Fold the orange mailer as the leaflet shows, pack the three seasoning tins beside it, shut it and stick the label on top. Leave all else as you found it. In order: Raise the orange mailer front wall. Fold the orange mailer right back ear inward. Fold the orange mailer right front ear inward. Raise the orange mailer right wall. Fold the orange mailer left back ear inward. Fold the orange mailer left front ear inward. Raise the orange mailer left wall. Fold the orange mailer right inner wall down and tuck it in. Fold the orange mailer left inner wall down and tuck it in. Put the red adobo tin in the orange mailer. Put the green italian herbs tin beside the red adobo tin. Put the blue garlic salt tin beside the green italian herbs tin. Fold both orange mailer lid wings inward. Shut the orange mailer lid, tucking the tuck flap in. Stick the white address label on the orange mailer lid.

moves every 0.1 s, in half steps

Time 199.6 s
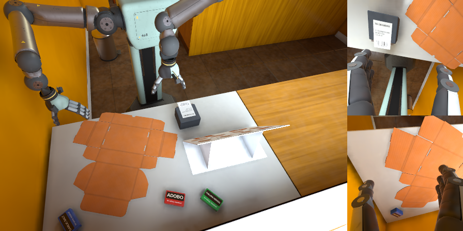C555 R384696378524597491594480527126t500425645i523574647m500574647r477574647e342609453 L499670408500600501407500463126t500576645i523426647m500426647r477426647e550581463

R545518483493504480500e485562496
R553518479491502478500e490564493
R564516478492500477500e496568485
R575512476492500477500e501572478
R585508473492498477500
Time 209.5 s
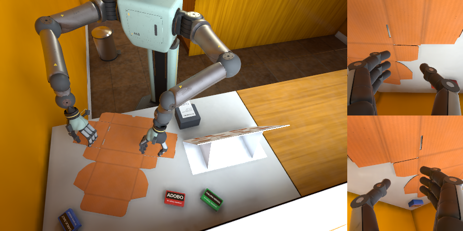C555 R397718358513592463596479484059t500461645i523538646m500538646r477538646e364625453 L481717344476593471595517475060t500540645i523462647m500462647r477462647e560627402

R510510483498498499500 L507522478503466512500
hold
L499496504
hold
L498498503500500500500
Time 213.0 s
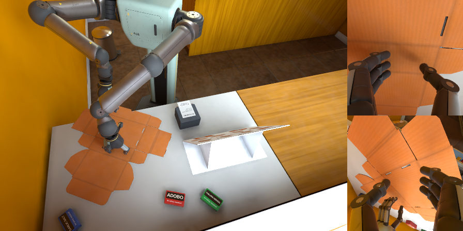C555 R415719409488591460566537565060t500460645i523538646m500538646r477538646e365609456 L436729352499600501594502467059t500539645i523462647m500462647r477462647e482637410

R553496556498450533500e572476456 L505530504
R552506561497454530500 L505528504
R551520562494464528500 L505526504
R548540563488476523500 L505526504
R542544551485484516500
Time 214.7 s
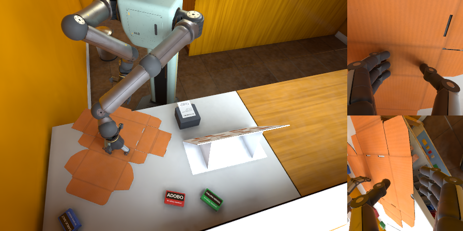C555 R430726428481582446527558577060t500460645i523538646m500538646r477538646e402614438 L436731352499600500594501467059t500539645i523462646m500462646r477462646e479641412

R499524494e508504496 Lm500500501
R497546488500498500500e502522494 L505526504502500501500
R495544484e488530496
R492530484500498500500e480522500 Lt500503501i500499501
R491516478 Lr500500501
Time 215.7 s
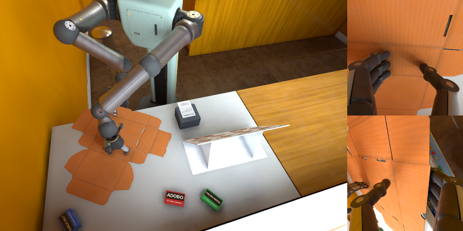C555 R425733416482582446526557578060t500460645i523538646m500538646r477538646e389620440 L436731352499600500594501467059t500539645i523463647m500462647r477462647e479641412

R499434492510500497500 Lt500503500r500499500
R498426489510500497500
R495424484511500496500 Li500498500
R494424478512500497500 Lm500498500
R493426472511500496500
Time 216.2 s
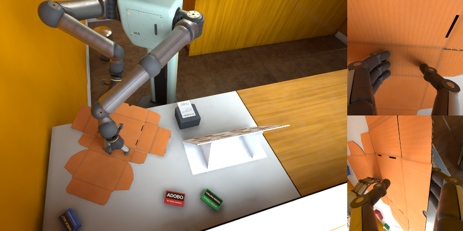C555 R424714413485587454527548583060t500460645i523538646m500538646r477538646e378605449 L436731352499600500594501467059t500540645i523462646m500462647r477462647e479641412

R491428468508500496500e474450538 Lt500503501
R487430463506500499500
R488432459506500499500
R486436455 Li500498501
R486440452503500500500r500499500 Lt500504501r500499500
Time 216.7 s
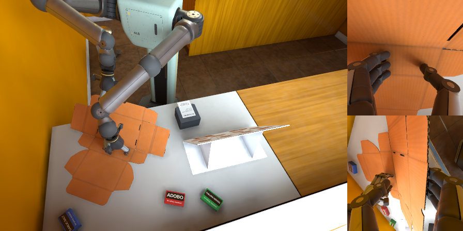C555 R421696403487590459528543585061t500460645i523538646m500539646r477539646e373594458 L436731351499600500595501467059t500539645i523462646m500462646r477462647e479641412

R486448452m500499500
R490462460i500499500
R501502498 Lm500498501
R514540538r500498501e504510491
R521564553497500500500m500498501
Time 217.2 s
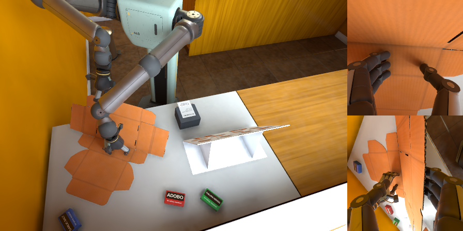C555 R420692399487590459528543586061t500460645i523538646m500539646r477538647e372593459 L436731351499600500595501468059t500539645i523462646m500462646r477462646e479641412

R520572550r500498500
R518574546496500502500m500499500 Li500497501
R513572542496500502500m500500499 L506526505t500504502
R512562531496500502500 L511514506496500502500e536492475
R509548522494500501500m500501500r500501500 L512498507492498504500e570470452
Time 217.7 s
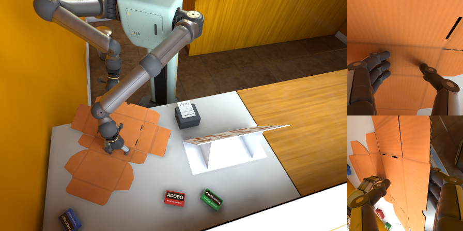C555 R423711411485589456528546584059t500460645i523538647m500537646r477537647e377603451 L436731352499600499595501467060t500539645i523462647m500462647r477462647e482639410

R509540514493500502500 L514480505491498506500t500505501r500501500e581466451
R508540516493500502500 L512464504490500507500m500501499e574464460
R507544518493500502500 L510456507488500509500t500499499i500502500e570462470
R505548514492500504500 L509462514490498507500t500497499
R503550510492500504500 L512474521i500502499
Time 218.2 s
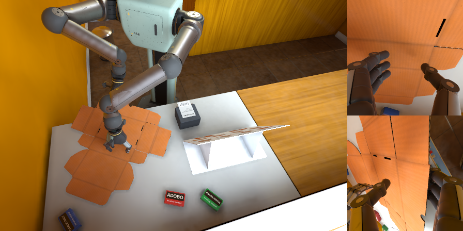C555 R425723414483585450526552581060t500460645i523538647m500538647r477538647e383612444 L439723353493599489595503469062t500542646i523461647m500462646r477462647e502629400

R502548507492500501500e524542481 L512484531496500502500t500498499
R501546506492500501500 L518492550
R502536504 L522498564
R502518504497500500500 L524508562
L516520552
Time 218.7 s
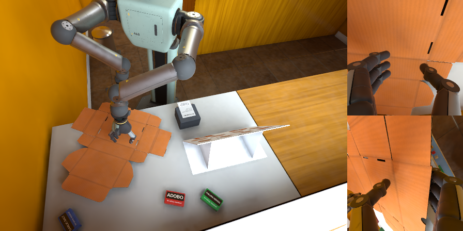C555 R425734415482582446526557578060t500460645i523538647m500538647r477538647e388621441 L443722366492599487595503469060t500540645i523462646m500462646r477462647e515628397

L511526536
L506532519e501512498
L503538510
L501536506
L502530504
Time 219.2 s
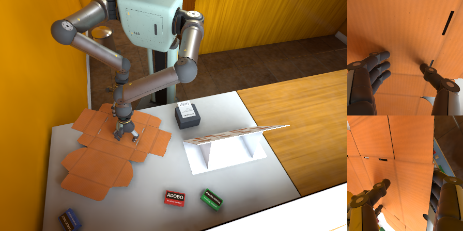C555 R425734415482582446526557578060t500460645i523538647m500538647r477538647e388621440 L445730371492599488595504469060t500540645i523462646m500462646r477462647e517631397

L503524502e499528502
L503526502i500500501
hold
Li500500502
hold
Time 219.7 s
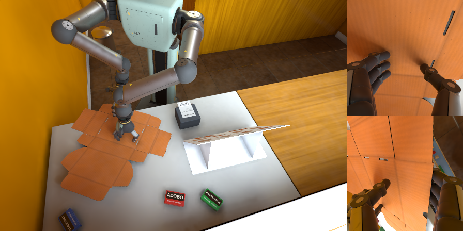C555 R425734416482582445526557578060t500460645i523538647m500538647r477538647e387621441 L444731371492599488595504469061t500540644i523462645m500462646r477462647e516633397

Lt500499501i500499503
R500498500
R500484500503500500500
R500466497506500499500 Lt500499501
R497452490508500499500 Li500498503
R493444482512500497500
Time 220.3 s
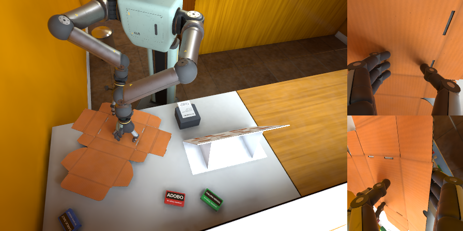C555 R425728415483584448526554580061t500460645i523539646m500539647r477539647e385616443 L444730371492599489595504469061t500540645i523463646m500462646r477462647e517633397

R490444470514500495500 Lt500499501
R487450458515500494500i500499500r500498499
R483460445515500494500i500497500m500497499
R481472439514500495500m500496499e477480521 Lt500498501i500497502
R480486436512500497500i500495499m500495499r500495499
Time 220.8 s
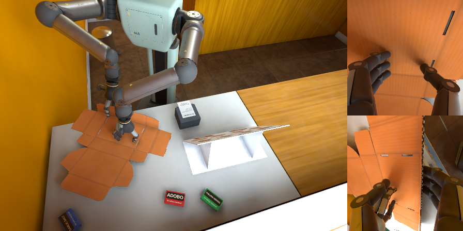C555 R421717404487591460528542586063t500460645i523541647m500541647r477541646e375607450 L444730371492599489595504469061t500540645i523463647m500462646r477462647e517633397

R480500436511500496500m500494499r500494499
R482510444511500496500i500494500r500494500 Li500497502
R484518454507500498500i500495500m500494500r500494500 Li500497502
R490514473503500500500i500495500
R495508486m500495500r500495500
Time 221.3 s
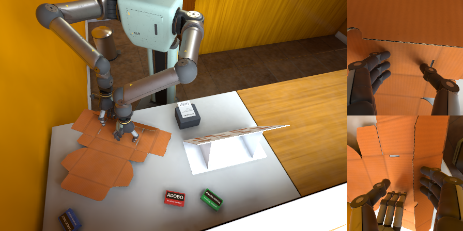C555 R418720392489594468529534589060t500460645i523538647m500538646r477538646e375610449 L445730371492599489595504469060t500539645i523462647m500462646r477462647e517633397

Rm500496500
hold
R498502496i500496500
R503486520497500500500
R510464547494498501500
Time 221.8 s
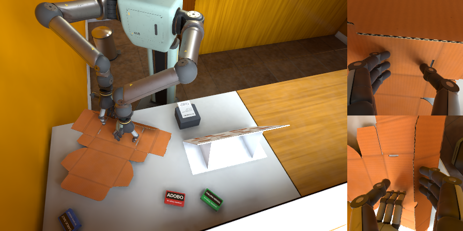C555 R418717395489594467529535589058t500460645i523536647m500536646r477536646e374609450 L445730371492599489595504469060t500539645i523462647m500462646r477462647e517633397

R507458555 Lt500499500i500496501
R499464542500502497500m500499500r500499500
R485466524503508490500i500499499m500501500r500501500e468478533
R470460513499514482500i500501499m500502500r500503500
R460458503495520476500i500502500m500503500 Li500497502
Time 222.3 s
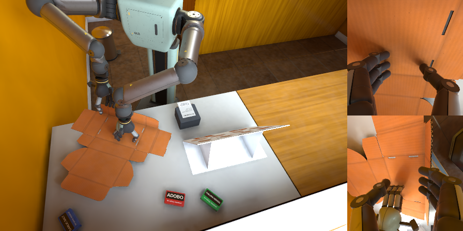C555 R415706403496594465538534586058t500460645i523535646m500536646r477536646e365602459 L445730371492599489595504469059t500539645i523461646m500462646r477462647e517633397

R458462493496522475500i500503500 Lt500500501
R459474477497526473500 Lt500500501
R461490461499528472500 Lt500500501
R456504438501536466500 L504510508498500499500
R450512416501544458500e476542512 L505490514
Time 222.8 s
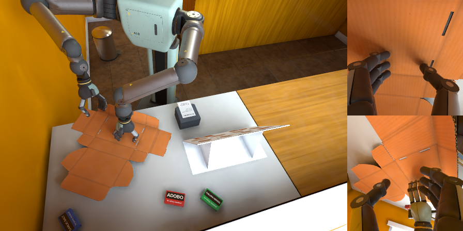C555 R404703392512592463569519570060t500460645i523538646m500538646r477537646e351608472 L445730371492599489595504470060t500539645i523462647m500462646r477462647e517633397

R443516408501548456500e483548503 L507482518
R442516407501550456500 L508478516496498502500t500500499i500499500
R445514410501550456500 L515484516496498502500i500502499
R446516408501550456500 L521492518493500502500i500503499
R446520405499550454500 L531496525491500506500i500502499
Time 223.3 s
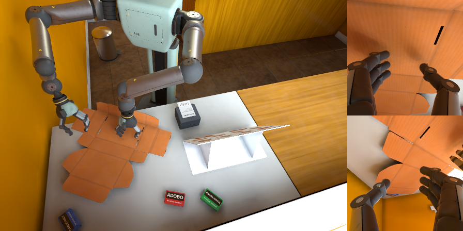C555 R388708366530584455594483530060t500460645i523538646m500538646r477537646e348622470 L448727376491598484595504470060t500539645i523461647m500462646r477462647e522631396

R447522406499550454500 L543498532488500506500
R453528416501544458500 L540500530489500504500
R462540427499534464500 L526500519493500502500
R472556444497520473500 L515504514
R485566464496506482500 L508508509499500502500
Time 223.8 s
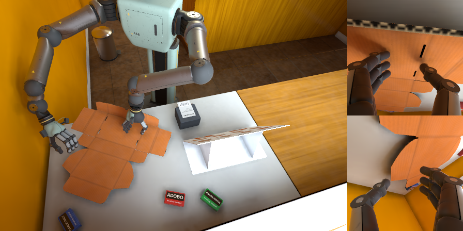C555 R377719346541573445588452502060t500460645i523538646m500538646r477537646e356640461 L455727381487597478595505470060t500539645i523462647m500462646r477462647e533631396

R498552479496498489500 L506514505
R508530489496496495500 L505522504
R515512494496496495500 L503524502
R521508495498496493500 L503524502498500499500
R532504491496496492500 L506526502
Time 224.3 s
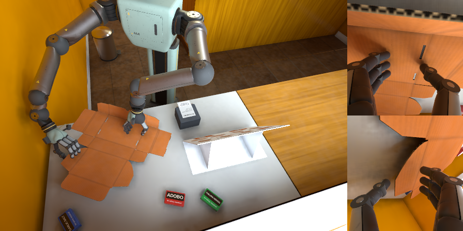C555 R380725343548568444584446506060t500460645i523538646m500538646r477537646e363648456 L455730381486596477595507470060t500540644i523462645m500462646r477462647e534634396

R542500487497494490500
R534500491499496492500 Li500499502
R515500496 Li500499503
L505524504t500501501
hold
Li500499503
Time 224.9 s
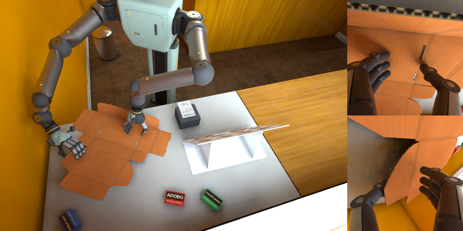C555 R385725341552565444581442509060t500460645i523538646m500538646r477537646e366650454 L455730381486596478595507470060t500540645i523463646m500462646r477462647e534634396

Li500499503
hold
Rt500501500 Lt500500501i500498503
hold
Li500498503
hold
Li500497503
R503492502499496502500
R504474505495490506500 Lt500501501i500497503
R504456511493482512500
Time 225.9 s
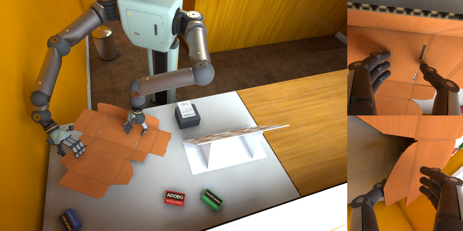C555 R386722342553565446582445514060t500460645i523538646m500538646r477537646e365648454 L455730381486596478595507470060t500540645i523463646m500462646r477462647e534634396

R506446522490470517500
R508440533486462519500e474440511 Li500496503
R509438544485456521500
R511440553482452521500
R510446560482454521500t500501500 Li500495502
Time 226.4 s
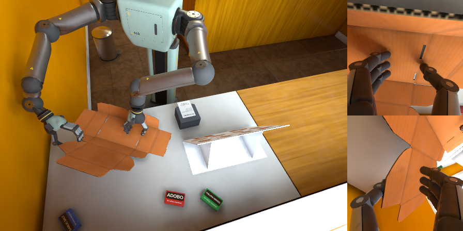C555 R388706353559568457578466553060t500460645i523538646m500538646r477537646e357633459 L455730381485596478595507470060t500540646i523463647m500462646r477462647e534634396

R510450564483456520500 Lt500501500
R510456567484456515500
R510462570482458514500 Li500494502
R512470574478458516500
R515478578475460517500
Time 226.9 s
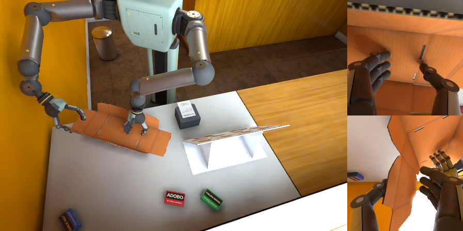C555 R391696373563571468554490583060t500460645i523538646m500538646r477537646e348619471 L455730381486596478595507470060t500539645i523463647m500462646r477462647e535634396

R513490580473462517500
R513498580471466516500e465492564 Lt500501499
R516504576475474514500
R515508571481480509500t500502499e472508559 Li500494502
R516510562488488506500e476518549
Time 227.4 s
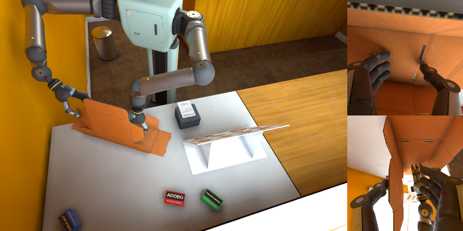C555 R394696393563571467531516594060t500459645i523538646m500538646r477537646e339616488 L455730381485596478595508470060t500540644i523462646m500462646r477462647e535634396

R510508530497496500500
R494496468509508494500t500503500 Lt500502501
R482490420519518491500 Li500493503
R483494408524522491500 Lt500501501
R486502415526522489500
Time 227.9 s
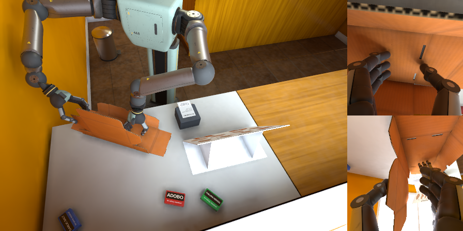C555 R392696380563571469543502590058t500461645i523538646m500538646r477537646e342619481 L455730381485596478595508470060t500539645i523463646m500462646r477462647e535634396

R487510423524524488500
R485522429518526489500
R484538431509528492500 Lt500502501i500492503
R481550441501526496500t500500501
R477548461500524500500
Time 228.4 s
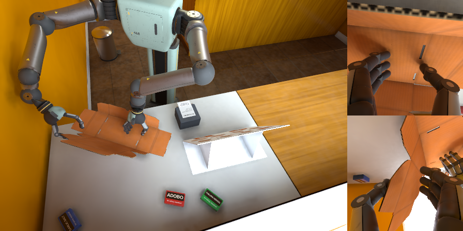C555 R387705363561570463562488578058t500462645i523538646m500538646r477537646e351627466 L455730381485596478595508470060t500539645i523462647m500462646r477462647e535634396

R467546483501520506500t500499500
R459552502501520508500
R458556513504522511500
R471554523511522508500t500499500
R487548528518522503500e495506506
